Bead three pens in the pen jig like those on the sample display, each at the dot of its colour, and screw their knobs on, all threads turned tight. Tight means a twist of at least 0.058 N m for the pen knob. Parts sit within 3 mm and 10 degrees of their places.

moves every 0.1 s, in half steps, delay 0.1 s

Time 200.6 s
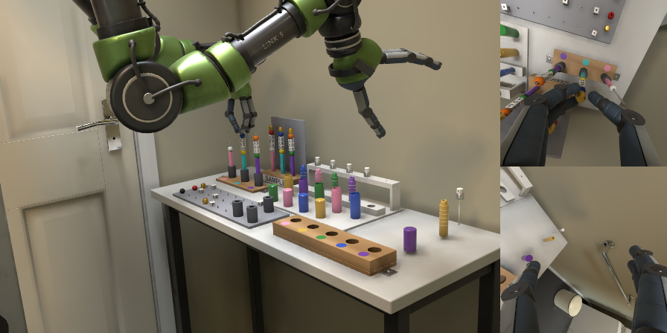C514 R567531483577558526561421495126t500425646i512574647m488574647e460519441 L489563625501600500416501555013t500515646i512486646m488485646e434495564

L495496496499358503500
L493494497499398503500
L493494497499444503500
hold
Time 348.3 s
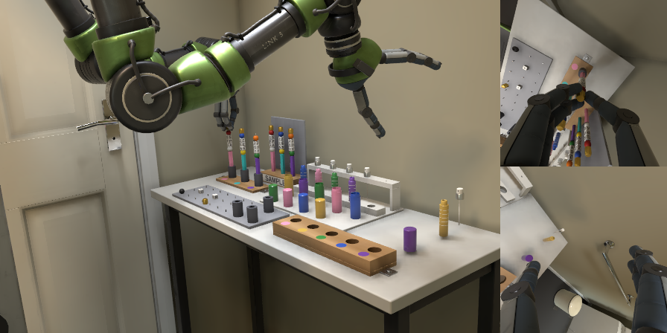C514 R567531483577558526561421495126t500425646i512574647m488574647e460519441 L479563640500600500545500589000t500509645i512489647m488494646e413508560

L496498498500400500500t500503500i500497500m500497500
L496498498501382502500t500504500i500496500m500496500
L496498498501374502500t500504500i500496500m500496500
L497496499503370501500i500496500m500496500
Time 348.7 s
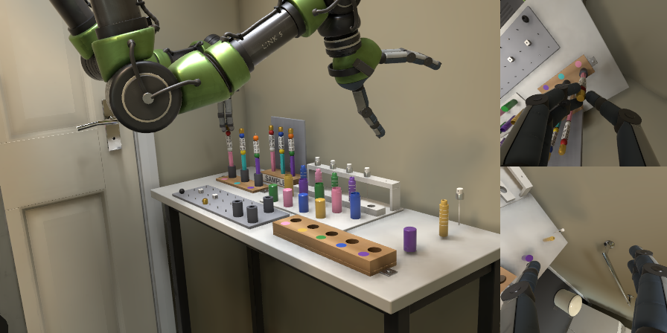C514 R567531483577558526561421495126t500425646i512574647m488574647e460519441 L479563639500600499492501600007t500513646i512486647m488491646e420505562

L497496499503370501500i500500499m500496500
L497496499501370502500t500501500
L496498498500372500500i500502500m500497501
L496498498500372500500
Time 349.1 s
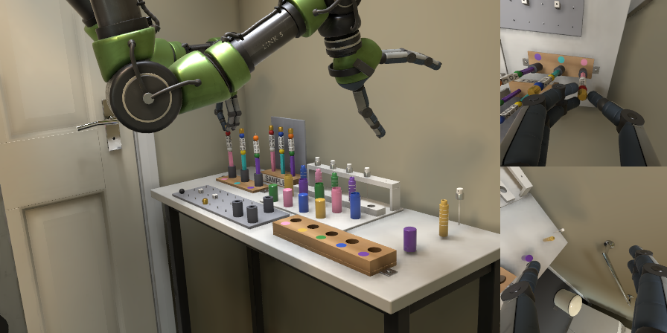C514 R567531483577558526561421495126t500425646i512574647m488574647e460519441 L479563639500600500427501569012t500515646i512484646m488487646e429495570

L495496496500378500500
L495494496499410503500
hold
hold
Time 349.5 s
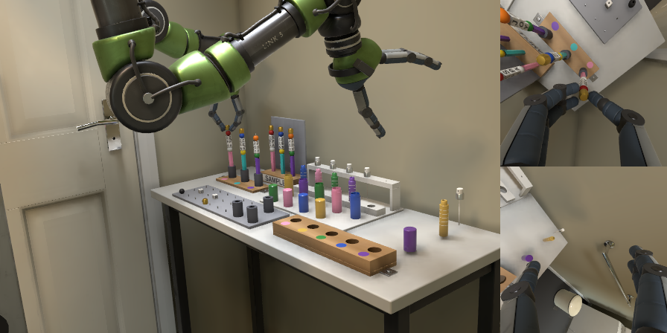C514 R567531483577558526561421495126t500425646i512574647m488574647e460519441 L478563639500600500401500513012t500515646i512485647m488486647e436483579

L496498498500496500500
hold
hold
L498498497500502500500t500494500i500506500m500505500
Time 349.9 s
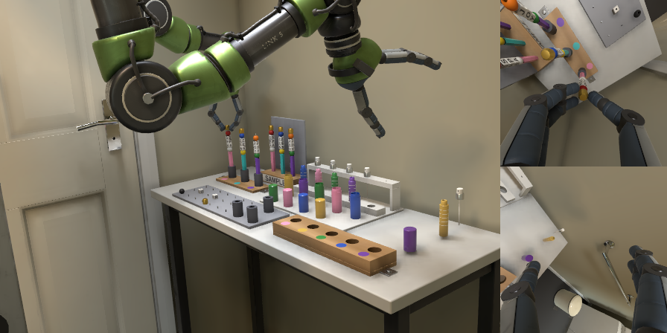C514 R567531483577558526561421495126t500425646i512574647m488574647e460519441 L478563639500600500400500509012t500515646i512486647m488486647e436483579

L497498495500504500500
L497498495500506500500t500494500i500506500m500505500
L495498496502510499500t500500499i500501499m500506500
L497496499502532499500m500505500
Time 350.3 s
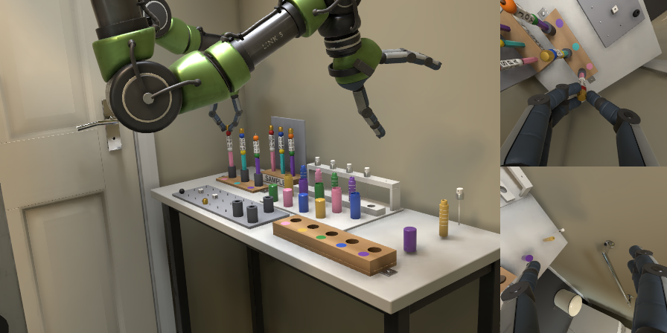C514 R567531483577558526561421495126t500425646i512574647m488574647e460519441 L478563639500600500401500512005t500511646i512488648m488491647e436484578

L498498501502560499500t500496498i500505498m500501499
L501498502500596500500t500492497i500507498m500502498
L501498502500624500500t500490497i500507498m500502498
L500498500500642500500t500492498i500507498m500503498
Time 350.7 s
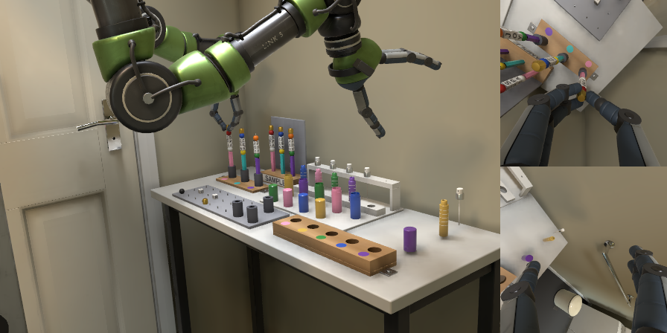C514 R567531483577558526561421495126t500425646i512574647m488574647e460519441 L479563639501600499415501553002t500510645i512489647m488493646e431493571

L500498500500650500500i500508497m500504498
L499498498503652501500t500493497i500509497m500505498
L500498500502652499500t500492496i500510496
L499498498503650498500
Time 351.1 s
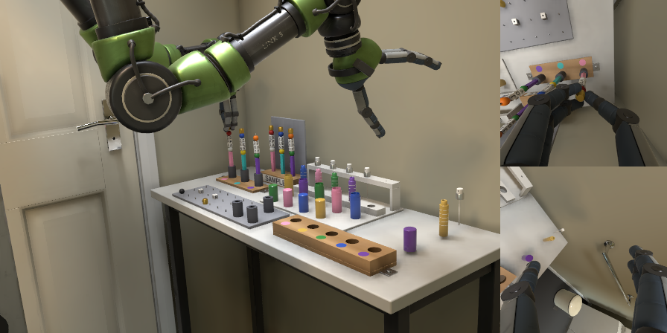C514 R567531483577558526561421495126t500425646i512574647m488574647e460519441 L479563639500600499484501599000t500508645i512489647m488494645e420504562

L500498500503642498500t500492497
L500496500503604498500m500503499
L499496503503558498500
Lt500494497m500502499
